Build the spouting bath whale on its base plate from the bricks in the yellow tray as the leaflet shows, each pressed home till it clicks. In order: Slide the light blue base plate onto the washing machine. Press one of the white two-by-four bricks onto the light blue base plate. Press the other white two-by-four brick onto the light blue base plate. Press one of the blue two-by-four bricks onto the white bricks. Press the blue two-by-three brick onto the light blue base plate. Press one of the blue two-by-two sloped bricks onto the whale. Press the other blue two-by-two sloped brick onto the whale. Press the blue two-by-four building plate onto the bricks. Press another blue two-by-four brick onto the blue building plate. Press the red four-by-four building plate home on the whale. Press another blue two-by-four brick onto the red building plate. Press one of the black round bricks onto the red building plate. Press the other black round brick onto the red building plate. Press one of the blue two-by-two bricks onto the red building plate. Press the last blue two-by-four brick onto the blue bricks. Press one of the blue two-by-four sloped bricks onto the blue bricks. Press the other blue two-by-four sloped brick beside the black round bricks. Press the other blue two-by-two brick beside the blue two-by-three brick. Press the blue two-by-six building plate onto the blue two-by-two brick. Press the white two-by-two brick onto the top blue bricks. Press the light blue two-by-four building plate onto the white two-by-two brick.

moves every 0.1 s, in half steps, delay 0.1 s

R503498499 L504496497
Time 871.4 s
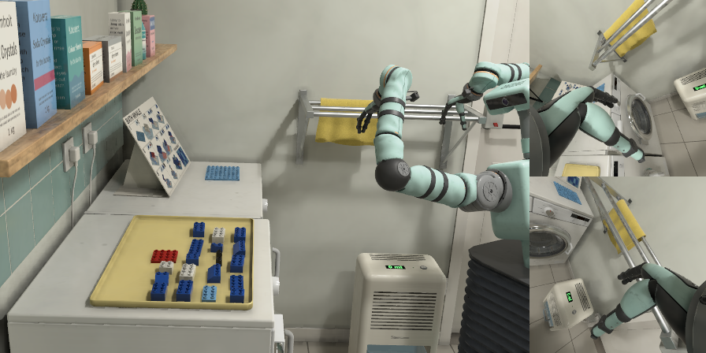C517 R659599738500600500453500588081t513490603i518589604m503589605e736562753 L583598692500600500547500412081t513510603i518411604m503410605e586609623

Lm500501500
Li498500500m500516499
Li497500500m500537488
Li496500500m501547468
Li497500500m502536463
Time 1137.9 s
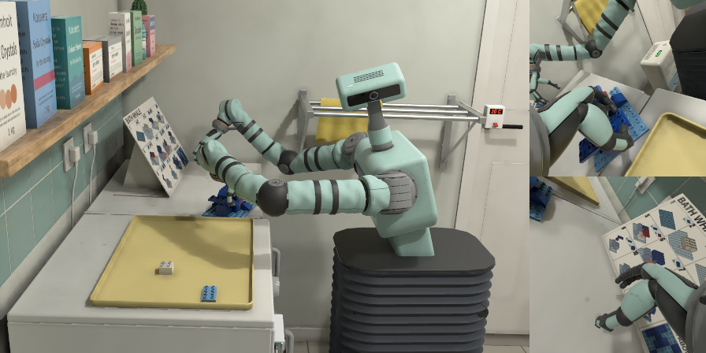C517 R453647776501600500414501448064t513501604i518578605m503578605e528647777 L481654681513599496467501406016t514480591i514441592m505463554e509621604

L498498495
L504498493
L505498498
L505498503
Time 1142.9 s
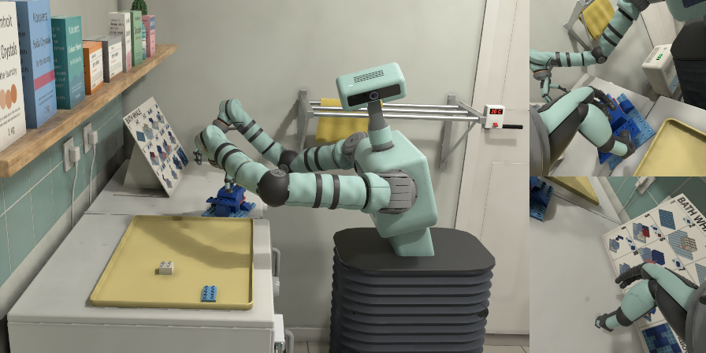C517 R453647776501600500414501448064t513501604i518578605m503578605e528647777 L480643679513599496466500406026t513487591i513434592m505463562e509615604

Lt501501503i500497504
Lt502507510i499490511
Lt501515513i499482512
Lt500520509i500481507
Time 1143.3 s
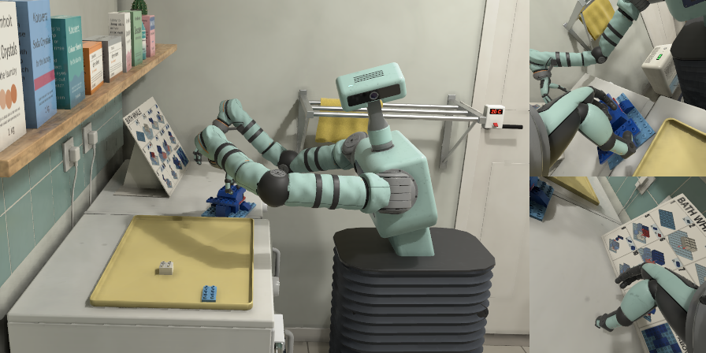C517 R453647776501600500414501448064t513501604i518578605m503578605e528647777 L480643679513599496466500406033t514491597i512427600m505463562e509615604

Lt501516504
Lt499509500
Lt498504499
hold
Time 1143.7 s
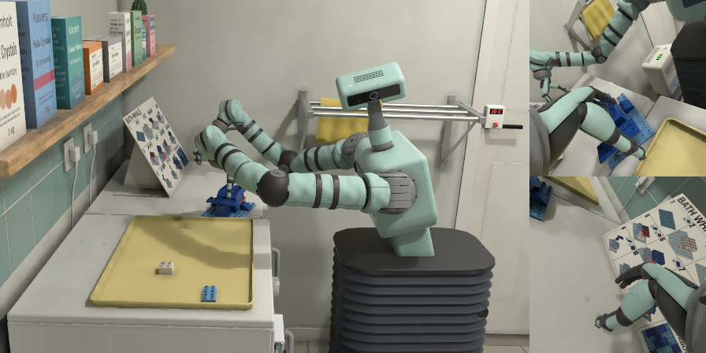C517 R453647776501600500414501448064t513501604i518578605m503578605e528647777 L480643679513599496466500406060t514509604i513411604m505463562e509615604

hold
Lt500501500
hold
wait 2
L493496505500476504500t500497501i500508501e503494490
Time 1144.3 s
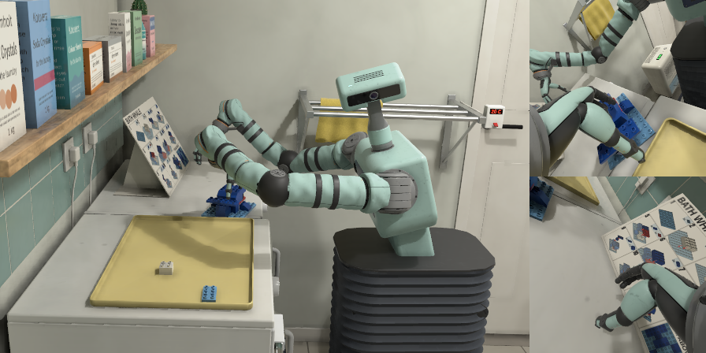C517 R453647776501600500414501448064t513501604i518578605m503578605e528647777 L480643679513599496466500406061t513511603i513411604m505463562e509615604

L484496510498454508500t500491501i500514501e505488478
L481496511500448509500t500489501i500515501
L480496512501446507500t500488500i500513500
L480496512501444507500t500488500i500512500
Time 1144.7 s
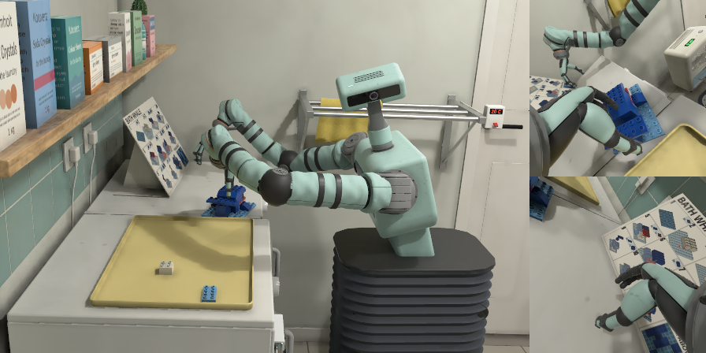C517 R453647776501600500414501448064t513501604i518578605m503578605e528647777 L476643681509600498499498400045t513502605i513426605m505463562e510612600

L480496512500446509500t500488500i500506500
L480496512500446509500t500493500i500505500
L480496512500446509500i500504500
L480496512498444508500t499500500i500502500
